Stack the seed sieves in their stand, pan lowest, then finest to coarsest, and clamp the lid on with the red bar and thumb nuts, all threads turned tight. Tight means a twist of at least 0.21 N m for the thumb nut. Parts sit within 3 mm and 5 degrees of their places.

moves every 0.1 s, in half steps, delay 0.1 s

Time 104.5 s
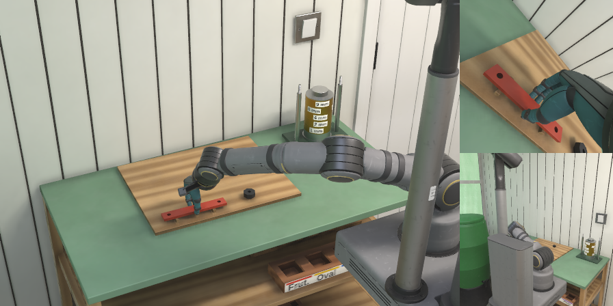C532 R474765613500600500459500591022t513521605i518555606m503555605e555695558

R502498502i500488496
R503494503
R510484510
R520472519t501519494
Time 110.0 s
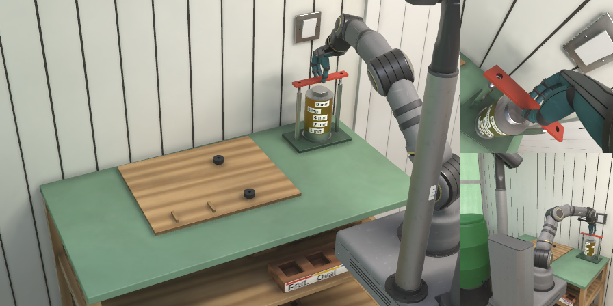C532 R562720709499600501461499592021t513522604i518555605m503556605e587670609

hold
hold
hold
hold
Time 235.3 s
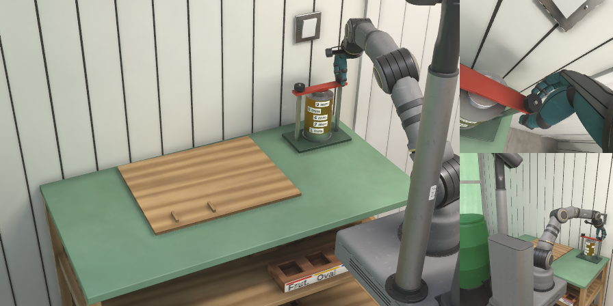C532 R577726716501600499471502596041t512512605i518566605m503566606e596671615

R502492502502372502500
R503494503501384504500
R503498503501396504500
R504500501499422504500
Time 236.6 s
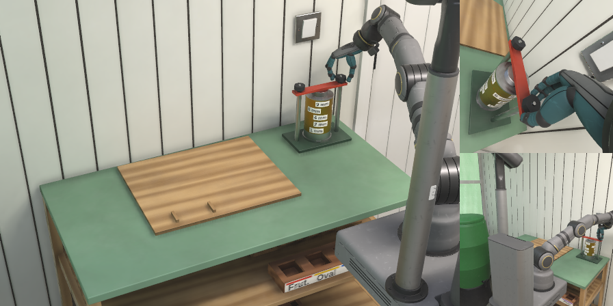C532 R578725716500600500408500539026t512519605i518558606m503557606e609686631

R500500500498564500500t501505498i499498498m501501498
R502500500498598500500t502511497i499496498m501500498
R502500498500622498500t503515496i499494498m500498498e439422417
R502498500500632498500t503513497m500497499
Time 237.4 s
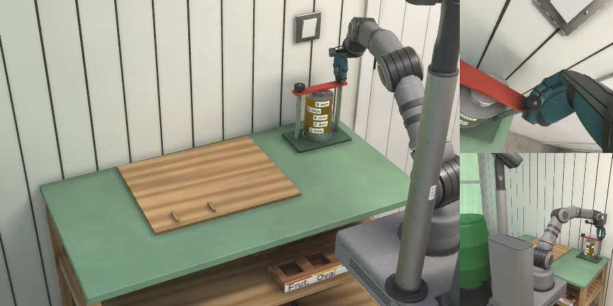C532 R578725716498600499513502599024t513521604i518558605m503557606e587673613

R502496500501622496500
R502496500501610496500
R502498500501592496500
R502498498500558498500
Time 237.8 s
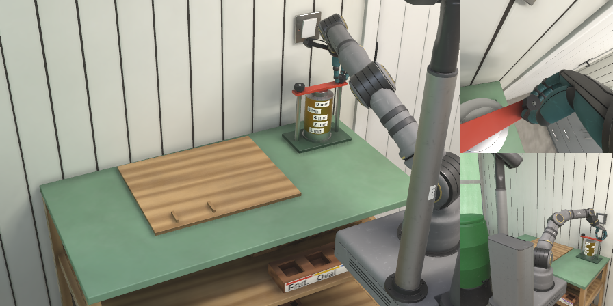C532 R578725716499600500569501573024t513520604i518557605m503557606e579688621

hold
Rt501513497i500492498m500496498
R502498498500502500500t500510498i500494499
Rt500511497i500493498
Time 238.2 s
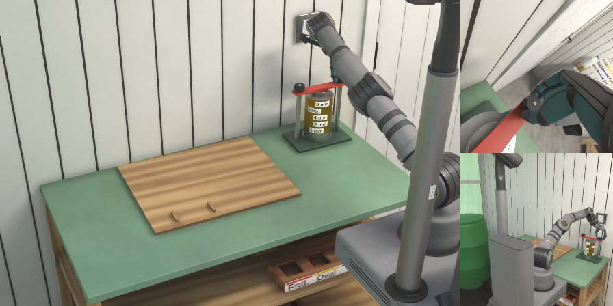C532 R578725716500600500581500559024t513520604i518557606m503557605e581692625

Rt500513497i499491498
Ri499491497
R502498498500498500500t500509498i499494498m500497499
R502498498500496500500t500502500i500499500m500499500
R502496498500492500500t500499500i500501500m500501500
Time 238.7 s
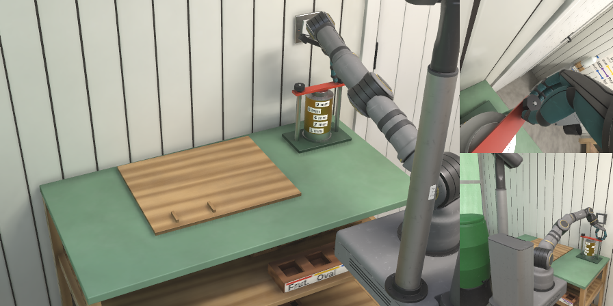C532 R578725716500600500580500560026t513519605i518558606m503557606e581692624

R500496498500482500500t500499500i500501500m500502500
R500498500500464500500t500498500i500502500m500502500
R502498500500428500500t500498500i500503500m500503500
R502500500500396502500t500494500i500507500m500507500e514412436
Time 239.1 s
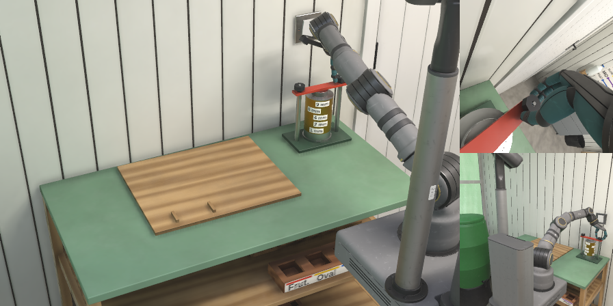C532 R578725717500600500567500575030t513517605i518560606m503559606e579685619

R500500498500376502500t500494500m500507500
R500502498500370502500t500497500
R500500498502368500500m501502500
R500496500502368500500
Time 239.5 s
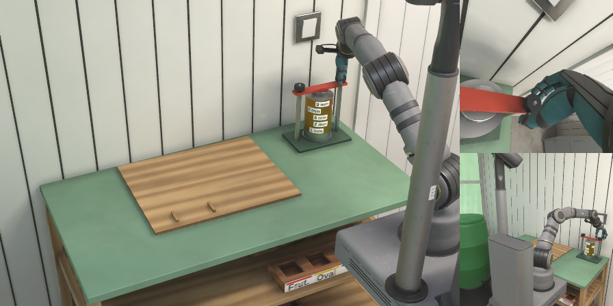C532 R578726716500600498487502599041t513512605i518566606m503566606e590672613

R500494502503368503500
R500492502503370503500
R502494502501376504500
R502496502501386504500
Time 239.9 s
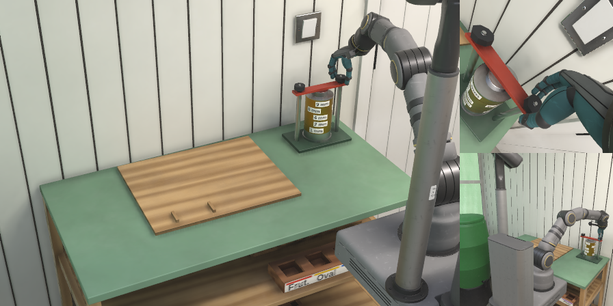C532 R577725716502600500428501569041t513512605i518566606m504566606e604675622

R504498501499416504500
R504500499499454504500
hold
R502500498500496502500
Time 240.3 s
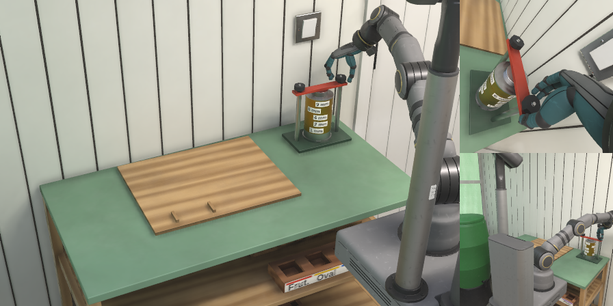C532 R578725716500600500408500538041t513512605i518566606m504566606e609687631

hold
hold
R500498500500502500500t500502500i500499500m500498500
R500498500500506500500t500508500i500493500m500493500
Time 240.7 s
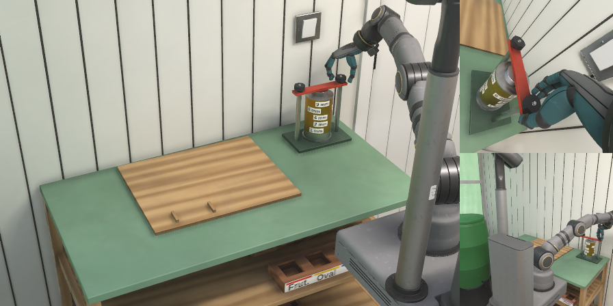C532 R578725716500600500408500538041t513513605i518566606m504566606e609687631

R500498500500516500500t500513500i500487500m500488500
R502500500500530500500t500512500i500487500m500487500
R500498500500562500500t500507500i500493500m500494500
R500500500500592498500t501506498i499497498m500500498
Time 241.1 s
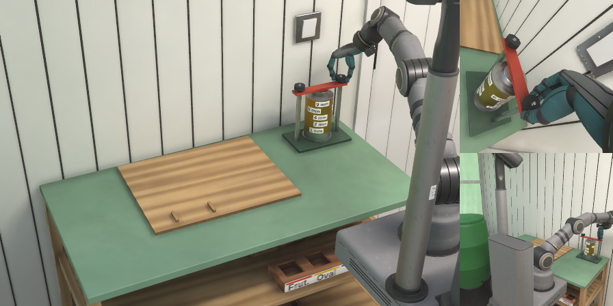C532 R578725716500600500420500560025t512519606i519557607m504556607e607680627

R500500498500612498500t502511496i499495497m500500498
R502500498500620500500t503515495i499493497m500498498
R502498500500624500500t503513497i499492498e414480444
R500496500502624500500t503513497i499489498m500494499
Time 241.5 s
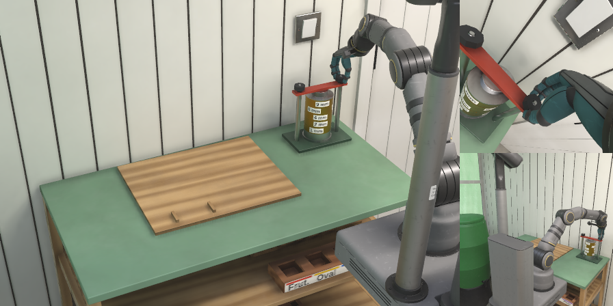C532 R578726716500600499470501595024t512522604i518559605m503558605e597670615

R500496502502624498500
R500496502502624498500
R500496502501624496500
R500494502501618496500
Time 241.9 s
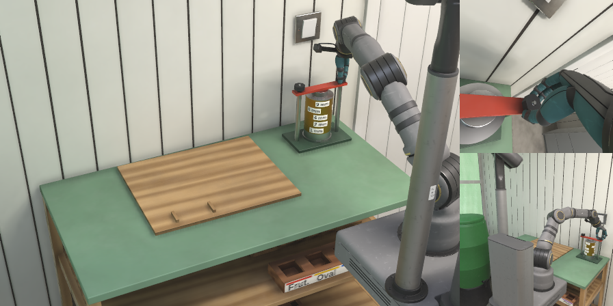C532 R578725716499600499542502591024t512521605i518557606m503556606e581678614

R500496500503582497500
R500496498502544498500
R500496498
Rt505515496m500497498
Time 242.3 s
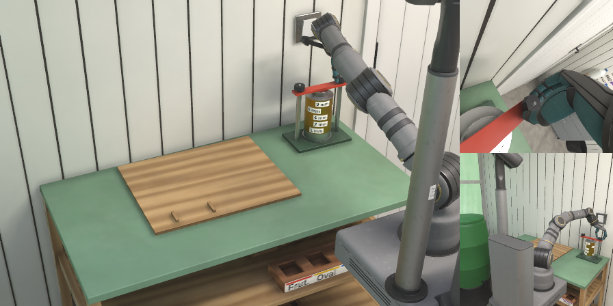C532 R578725716499600500572500569024t511520605i518557606m503556606e579687620

hold
Rt504511498i499493498m500497499
R502496500500496500500t501504499i500497499m500499500
R502496500500492500500t500499500i500501500m500500501
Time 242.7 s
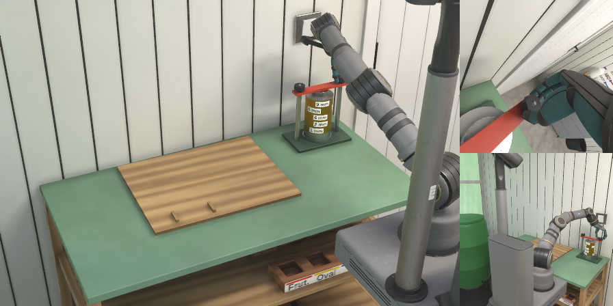C532 R578725716500600500572500569025t511520605i518558606m503557606e579687620

R500498498500484500500t500499500i500501500m500501500
R500498498500472500500t500498500i500502500m500502500
R500498500500442500500t500498500i500502500m500503500
R502498500500414500500t500495500i500506500m500506500
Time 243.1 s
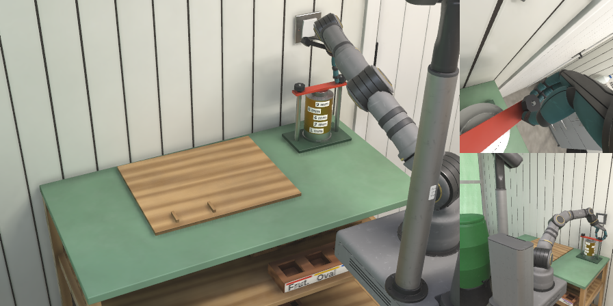C532 R578725716500600500553500585030t511517605i518561606m503560606e579683616

R502500500500394500500t501494500i500507500m500507500
R502502498500386500500
R500500500500384500500i500502499m501503499
R500498500500384500500t501499500
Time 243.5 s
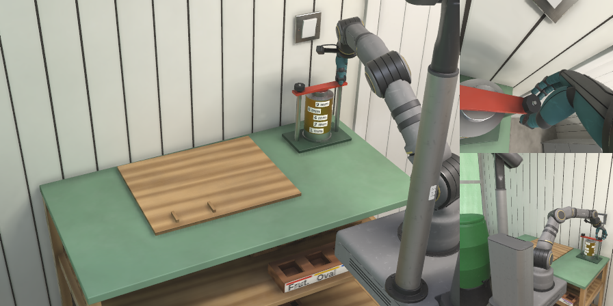C532 R578726716501600499488501599041t512512605i518566605m503566605e591671613

R502496500502386502500
R502496500501384504500e571524551
R502496502501384504500
R500498502499390504500
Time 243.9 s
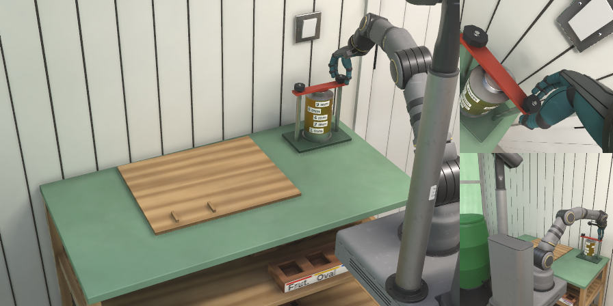C532 R577725716501600500434501575042t513512605i518566605m504566605e603674621

R502498500499422504500
hold
hold
hold
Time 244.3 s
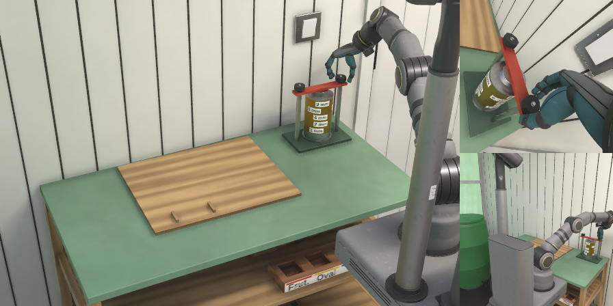C532 R578725716500600500412500548042t513512605i518566605m504566605e608682628

R502500500500500500500
hold
hold
R502500500500506500500t500503500i500498500m500498500
R502500500500512500500t500509500i500492500m500492500
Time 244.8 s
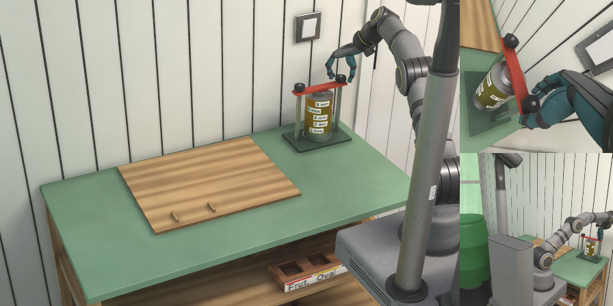C532 R578725716500600500413500550039t513514605i518565605m504565605e608682628

R502500500500522500500t500512500i500488500m500488500
R500498500500528500500t500512500i500489500m500488500
R500500500500538500500t500509500i499498500m500492500
R500500498500542500500t501505498i499498499m500501499
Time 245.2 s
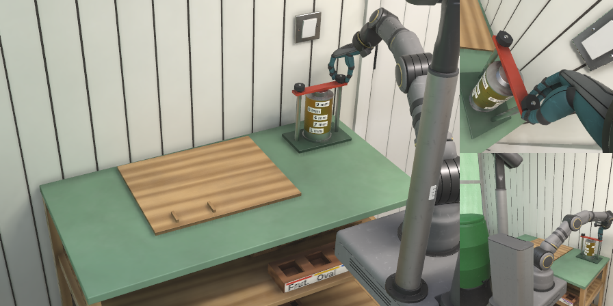C532 R578725716500600500424500565025t511520606i518559606m504557606e606677624

R500500498500532500500t502510496i499495498m500500498
Rt504513496i500492498m500498498
Rt504510498i500493499
Rt504511498
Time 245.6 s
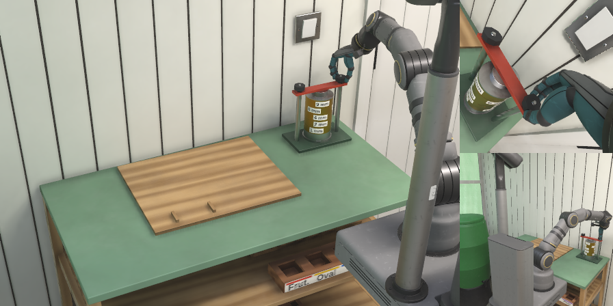C532 R578725716500600500431500573024t511522604i518558605m504558605e605674621

Rt504511497i499492498m500497499
Rt505514496i499491497m500496499
R500500500500506500500t505522492i499486495m500494497
R500498500500514500500t506523492i499485496
R498498500500530500500t506525491i499483495m500492498
R496498499500544500500
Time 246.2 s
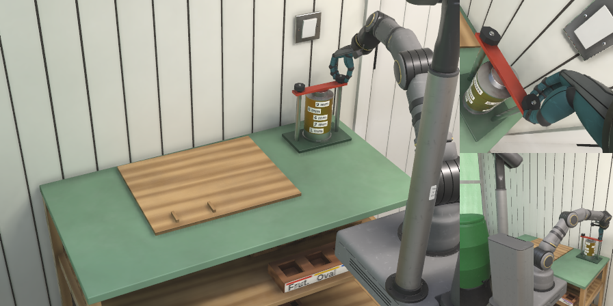C532 R578725716500600500435500576022t511522604i518558605m503556604e604673620

R496498499500554500500
R496498499500558500500
R496498499500558500500
R496498501500560500500
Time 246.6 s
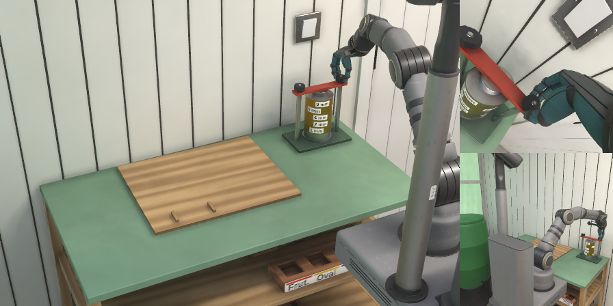C532 R578725716500600500461500592022t509522604i519557605m503556605e598670615

R496498501500560500500t510525491
R496498501500560498500
R496498501500560498500
R495498503500556500500t512526491
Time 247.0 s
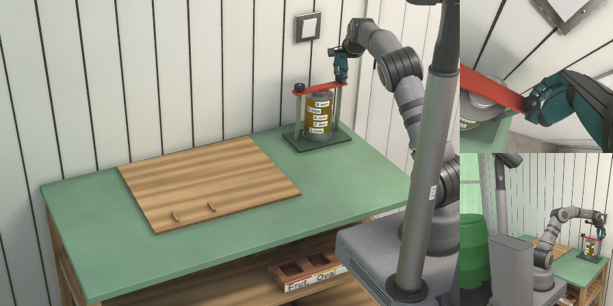C532 R578725716500600500496500600022t507522604i519556605m503556605e590671613

R495498503500540500500
Rt515526491
hold
Rt517526490
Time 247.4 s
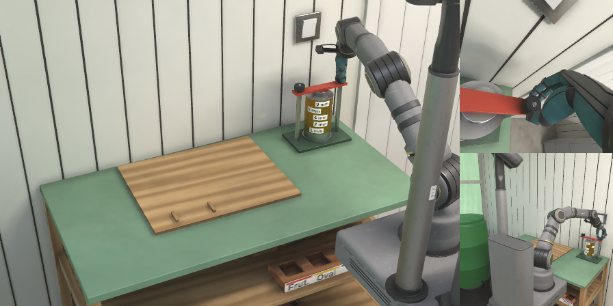C532 R577725716500600500517500599021t505522604i519555605m503556605e586674613

hold
Rt514520494i498489497m500494498
Rt505507499i499496499m500498499
R498496502500502500500t500499500i500501500m500501500
Rt500499500i500501500m500501500
